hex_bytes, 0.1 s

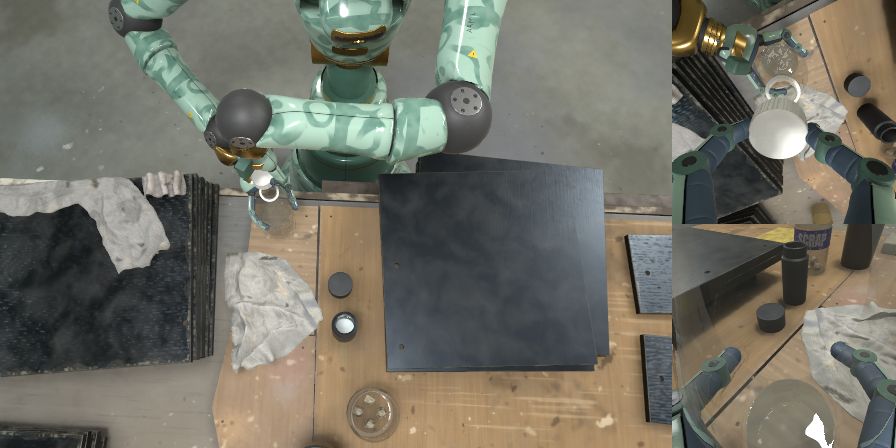R -100 873 292, 56 32 -77, -80 -2 -60, 51, tips 0 -30 96, 0 32 96. L -107 715 299, 0 100 0, 86 0 -50, 25, tips 0 15 95, 0 -21 96. Camera 978, 0 95 30, 100 0 0

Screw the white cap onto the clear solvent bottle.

800800800800800800913800800800800800800800800800800800800E21800800800800800800
